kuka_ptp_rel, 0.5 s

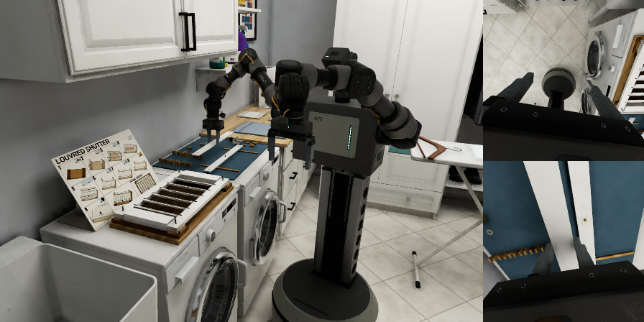R joints 32 135 -79 113 -43 22 68, 85 -690 112, 0 0 -100, -24 97 0, 39. L joints 133 -16 -147 46 -75 76 139, 605 59 335, 0 0 -100, 0 -100 0, 110. Torso joints 689. Base. Camera 1423 488 692, -75 -55 -37, -59 81 0

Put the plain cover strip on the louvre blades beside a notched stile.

R: PTP_REL {A1 0.09, A2 0.18, A3 0.01, A4 0.28, A5 0.03, A6 -0.11, A7 0.10}
R: GRIP(30.6)
L: PTP_REL {A1 0.16, A2 0.59, A3 1.21, A4 0.55, A5 -0.89, A6 -1.11, A7 -0.38}
SET_base({forward 45.2, left 1.9, turn_left 5.55})
